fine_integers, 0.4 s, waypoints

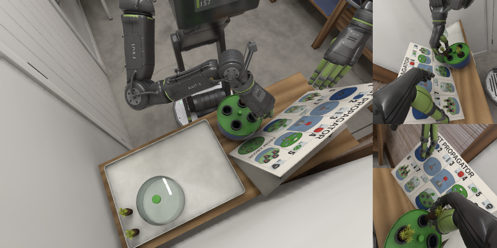R 406 33 148, 0 1 -100, 72 69 1, 18, tips 15 31 125, 24 65 126, 6 64 125, -10 41 60, -22 40 55. L 363 249 218, 1 1 -100, -60 80 0, 96, tips 15 12 123, 21 -106 124, 4 -106 125, -13 -107 122, -28 -104 102. Base. Camera 654 -213 811, -38 2 -93, 27 96 -9
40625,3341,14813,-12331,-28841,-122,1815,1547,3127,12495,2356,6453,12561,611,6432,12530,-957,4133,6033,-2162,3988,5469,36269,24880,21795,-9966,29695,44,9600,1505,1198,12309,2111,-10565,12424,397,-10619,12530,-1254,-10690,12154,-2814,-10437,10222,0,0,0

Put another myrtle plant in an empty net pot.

40446,3122,13587,-12256,-28654,-74,340,1529,3632,12373,2306,6171,12486,608,6230,12449,-960,4145,6020,-2145,3987,5453,36277,24897,21790,-9964,29698,43,9600,1503,1195,12310,2112,-10563,12425,396,-10616,12531,-1257,-10692,12153,-2816,-10436,10223,-6,-9,0
